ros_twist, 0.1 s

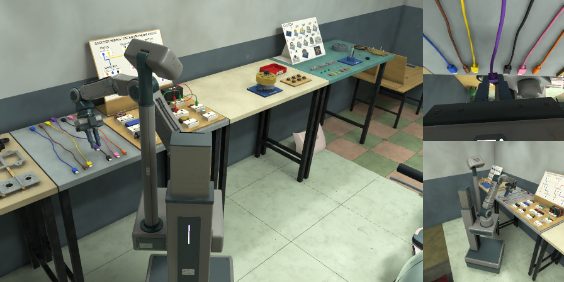R 216 421 915, -47 -32 -82, 68 -73 -10, 17. Base. Camera -1247 -33 1808, 86 -2 -50, 0 -100 4

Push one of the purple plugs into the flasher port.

twist: {linear: {x: 0.175, y: 0.006, z: 0.160}, angular: {x: 1.19, y: -0.82, z: -0.06}}
gripper: {position: 0.000}
cmd_vel: {linear: {x: 0.000, y: 0.000}, angular: {z: 0.00}}
